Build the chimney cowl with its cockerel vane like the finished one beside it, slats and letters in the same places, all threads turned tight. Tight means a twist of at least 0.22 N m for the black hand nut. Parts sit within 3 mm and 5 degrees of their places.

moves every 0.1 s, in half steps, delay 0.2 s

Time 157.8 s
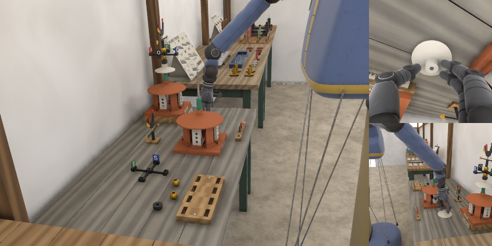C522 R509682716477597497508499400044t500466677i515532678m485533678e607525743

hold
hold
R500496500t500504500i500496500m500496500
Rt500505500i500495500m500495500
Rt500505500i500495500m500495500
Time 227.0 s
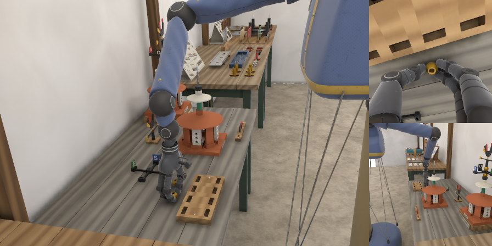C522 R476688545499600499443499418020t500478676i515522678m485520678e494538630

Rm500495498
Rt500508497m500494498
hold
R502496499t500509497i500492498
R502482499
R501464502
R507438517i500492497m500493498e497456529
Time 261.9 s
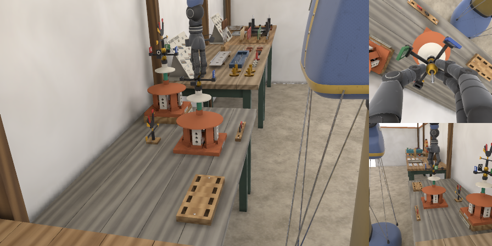C522 R506603659499600499526500403020t500479677i515520678m485523678e575477732

R503464496t500492500i500508500m500507500
R502436495t500492500i500508500m500508499e522474504
R503418496500498500500m500504500e525466500
R511422503500494500500m500501500e534472505
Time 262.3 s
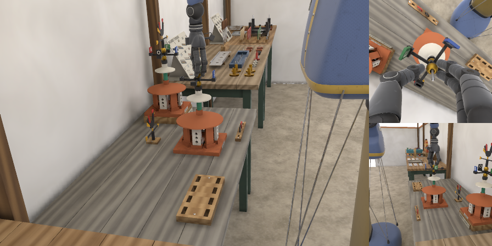C522 R506600659499600499526500403029t500474677i515525678m485527678e577476732

R523442510499486498500
R549476528499476498500
R572510546499468498500
R583540554499466498500
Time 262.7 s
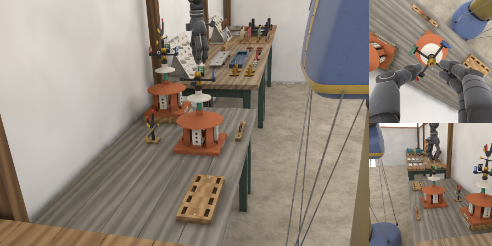C522 R508585660499600499531499405040t500468677i515530678m485531678e584470733

R582558552499468498500e594564536
R573572548499470498500e582560527
R564582539502472499500
R558590533502472499500
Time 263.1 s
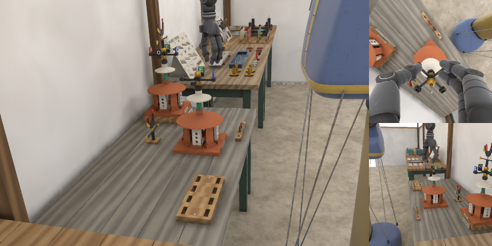C522 R526594672500600497554498416040t500468676i515531678m485531678e606483742

R555596532500472500500
R551598532500474500500
R552600529500476500500e544548506
R548600527500476500500e533538503
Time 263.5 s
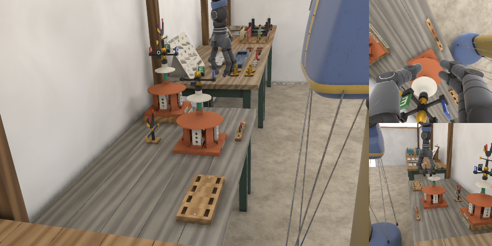C522 R536611679501600497569498427040t500468676i515531678m485531678e615493744

R544598524500474500500e531538504
R544600524500474500500e524536503
R544600524500474500500
R544602524501474502500
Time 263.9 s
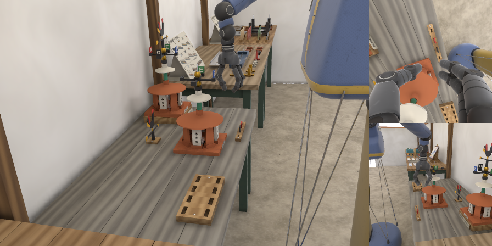C522 R546633685502600497581497441040t500468676i515531678m485531678e621501746

R543604522501474502500
R538604521500472500500e484524499
R534602518500470500500e464516496
R523596513500476500500
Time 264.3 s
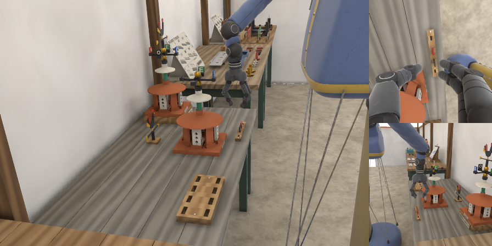C522 R554656691503600498591496458040t500468676i515531678m485531678e622507746

R514584504499486503500
R506562499499494503500e475532495
R504540498e495530498
R501518497e502520499
